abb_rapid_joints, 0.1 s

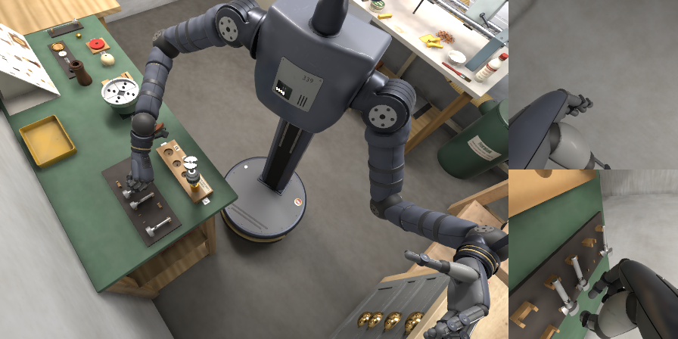R joints 7 55 -30 107 -139 34 125, 523 -310 70, 64 -33 -70, 29 94 -17, 10, tips 15 29 124, 16 64 126, 7 43 74, -10 40 66, -21 39 59. L joints 10 30 53 120 90 -68 51, 443 418 512, 53 -84 4, -82 -53 -23, 96, tips 15 12 123, 21 -106 124, 4 -106 125, -13 -107 122, -28 -104 102. Torso joints 801. Base. Camera 657 160 962, -44 -18 -88, -56 82 12
T_ROB_R: MoveAbsJ [6.7,55.3,-30.1,106.8,-138.9,34.5,124.7], vmax, fine, tool0;
T_ROB_R: g_MoveTo 9.9;
T_ROB_R: Set_thumb [15.3,29.0,124.3];
T_ROB_R: Set_index [15.7,64.4,125.7];
T_ROB_R: Set_middle [6.6,43.4,74.1];
T_ROB_R: Set_ring [-10.2,40.3,66.0];
T_ROB_R: Set_little [-21.0,39.2,59.5];
T_ROB_L: MoveAbsJ [9.8,30.5,52.7,119.7,90.3,-67.7,50.6], vmax, fine, tool0;
T_ROB_L: g_MoveTo 96.0;
T_ROB_L: Set_thumb [15.0,12.0,123.1];
T_ROB_L: Set_index [21.1,-105.6,124.2];
T_ROB_L: Set_middle [4.0,-106.2,125.3];
T_ROB_L: Set_ring [-12.6,-106.9,121.5];
T_ROB_L: Set_little [-28.1,-104.4,102.2];
Set_torso [800.6];
Set_base [0.0,0.0,0.0];

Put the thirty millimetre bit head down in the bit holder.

T_ROB_R: MoveAbsJ [6.8,54.0,-31.2,103.6,-138.3,32.2,122.4], vmax, fine, tool0;
T_ROB_R: g_MoveTo 9.8;
T_ROB_R: Set_thumb [15.3,29.1,124.3];
T_ROB_R: Set_index [15.6,64.6,125.7];
T_ROB_R: Set_middle [6.6,43.3,74.2];
T_ROB_R: Set_ring [-10.3,40.5,66.0];
T_ROB_R: Set_little [-20.7,39.2,59.5];
